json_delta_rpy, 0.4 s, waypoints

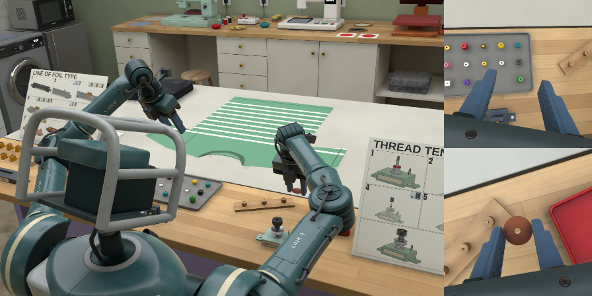R 655 -124 75, 33 2 -94, -4 -100 -3, 32. L 567 217 257, 46 -12 -88, -25 -97 0, 50. Base. Camera -444 -488 764, 79 43 -43, 46 -89 -6

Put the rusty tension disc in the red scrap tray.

{"right": {"position": {"x": -22.0, "y": -71.3, "z": -8.6}, "rotation": {"roll": -1.2, "pitch": 8.0, "yaw": -24.3}, "grip": 0.27}, "left": {"position": {"x": 0.0, "y": -0.1, "z": 0.0}}}
